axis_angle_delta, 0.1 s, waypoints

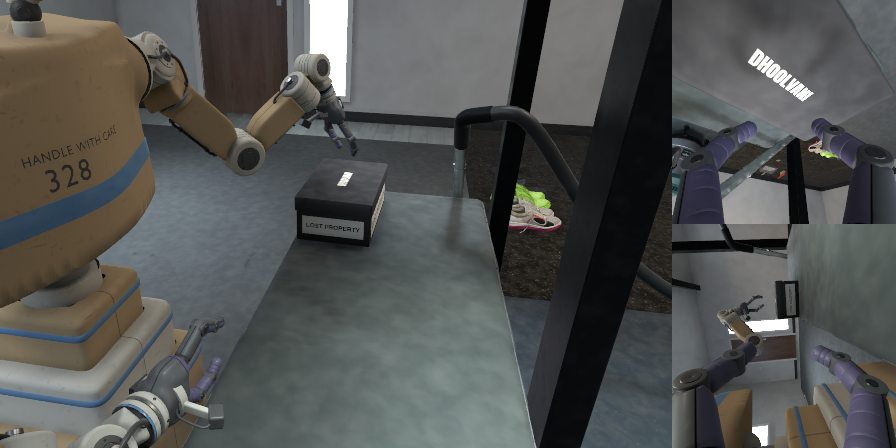R 314 -97 241, 15 98 -10, -10 -9 -99, 54, tips 0 -35 146, 0 35 146. L 382 658 310, 32 29 -90, -67 75 0, 54, tips 0 36 146, 0 -35 147. Camera 574 -642 719, -15 89 -44, 99 17 2

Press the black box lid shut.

right position: 0.0 0.0 0.0; rotation: -0.33 -0.87 -0.37 0.4; gripper: 5.4; thumb: 0.0 -0.1 0.0; index: 0.0 0.1 0.0
left position: 0.1 0.0 0.3; rotation: 0.38 -0.63 -0.68 0.2; gripper: 5.4; thumb: 0.0 0.0 0.0; index: 0.0 0.0 0.0
